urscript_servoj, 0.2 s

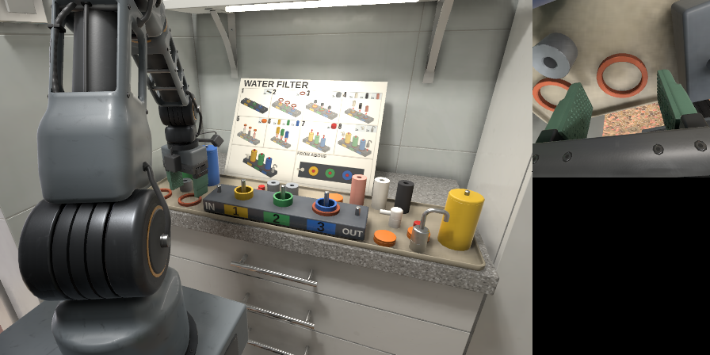R joints -24 20 115 0 44 33, 430 163 44, 0 1 -100, -17 -99 -1, 70. Torso joints 404. Camera -133 -261 364, 85 33 -40, 36 -93 -2
servoj([-0.4130, 0.3572, 2.0148, 0.0084, 0.7664, 0.5775])
rq_move(65)
set_torso([0.404])

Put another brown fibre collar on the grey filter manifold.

servoj([-0.4123, 0.3912, 2.0286, 0.0089, 0.7187, 0.5758])
